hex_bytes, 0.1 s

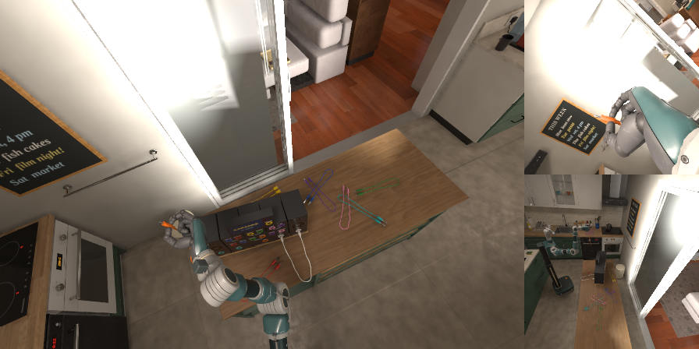R -349 592 229, -96 -4 27, 27 1 96, 1, tips 17 34 106, 20 55 109, 6 45 63, -10 43 56, -22 42 51. Base. Camera 2213, -12 84 53, 99 14 0

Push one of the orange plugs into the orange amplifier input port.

800800800800800800FFF80080080080080080080080080080080080080080080088B8E97FF
